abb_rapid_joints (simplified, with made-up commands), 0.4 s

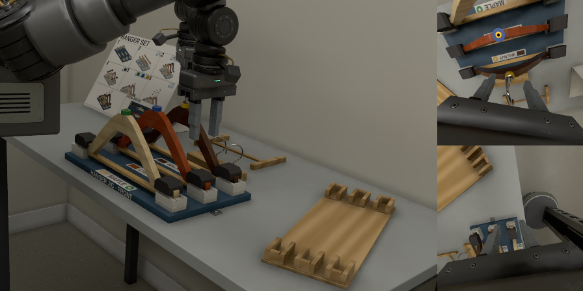R joints 124 33 -112 134 -69 18 82, 401 -219 1043, 0 0 -100, -96 -28 0, 40. L joints 118 15 -112 103 -70 23 165, 508 120 1039, 0 0 -100, 19 98 0, 60. Torso joints 733. Base. Camera -73 -1178 1359, 45 84 -30, 89 -44 9
T_ROB_R: MoveAbsJ [123.9,33.5,-112.0,133.9,-69.1,18.3,81.9], v10, fine, tool0;
T_ROB_R: g_MoveTo 39.7;
T_ROB_L: MoveAbsJ [117.7,15.0,-112.5,102.8,-69.8,22.9,165.4], v10, fine, tool0;
T_ROB_L: g_MoveTo 59.6;
Set_torso [733.4];
Set_base [0.0,0.0,0.0];

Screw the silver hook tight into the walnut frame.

T_ROB_L: MoveAbsJ [117.7,15.0,-112.5,102.7,-69.9,22.9,165.3], v10, fine, tool0;
T_ROB_L: g_MoveTo 0.0;
Set_base [0.1,0.0,0.0];
